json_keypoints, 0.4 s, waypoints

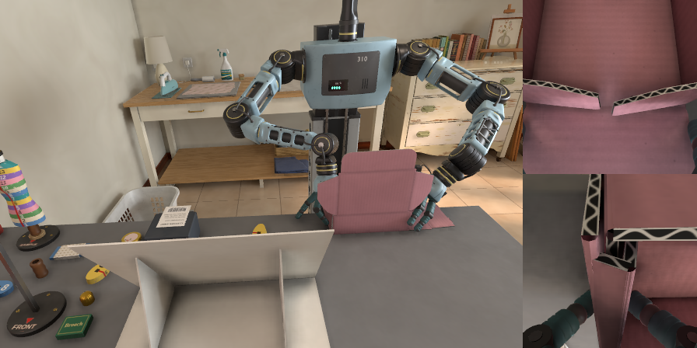R 502 -130 778, 38 3 -93, -3 100 2, 112, tips 19 -92 115, 19 93 114, -19 18 129, -19 -14 131. L 480 88 780, 2 -69 -72, -100 -1 -1, 112, tips 18 74 127, 19 -79 124, -19 -74 125, -19 70 127. Base. Camera 1236 -294 1332, -88 -3 -47, 0 100 -6
{"right": {"points": [457.1, -133.6, 889.0, 504.0, -196.2, 776.6, 500.7, -64.5, 779.1], "thumb": [18.6, -92.1, 115.0], "index": [18.6, 93.3, 114.2], "middle": [-18.6, 18.1, 129.0], "ring": [-18.6, -13.7, 130.6]}, "left": {"points": [477.9, 171.3, 866.8, 414.0, 87.1, 779.8, 545.7, 88.9, 781.1], "thumb": [17.6, 74.2, 127.0], "index": [18.6, -79.4, 124.0], "middle": [-18.6, -73.6, 125.5], "ring": [-18.6, 69.6, 127.4]}, "base": [0.0, 0.0, 0.000]}

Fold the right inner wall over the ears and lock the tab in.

{"right": {"points": [460.7, -134.4, 887.5, 509.6, -197.1, 776.1, 506.4, -65.4, 778.5], "thumb": [18.7, -92.1, 115.1], "index": [18.6, 95.3, 112.2], "middle": [-18.6, 14.1, 129.0], "ring": [-18.6, -13.3, 130.0]}, "left": {"points": [478.6, 170.1, 862.1, 413.8, 86.8, 774.9, 545.4, 88.4, 774.9], "thumb": [18.5, 70.8, 129.3], "index": [19.6, -69.8, 129.0], "middle": [-19.6, -69.0, 128.2], "ring": [-18.6, 61.9, 130.4]}, "base": [0.0, -0.1, 0.000]}
